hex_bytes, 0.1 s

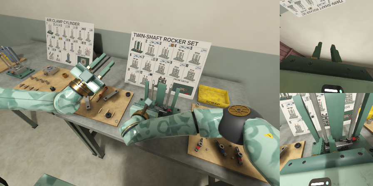R 52 450 368, 37 32 87, 92 -2 -38, 17. L -121 245 402, 63 -37 68, -75 -51 43, 30. Base. Camera 523, 0 72 69, 100 0 0

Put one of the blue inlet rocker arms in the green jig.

7F8800803800800800E31800800800800800800BAD800800800
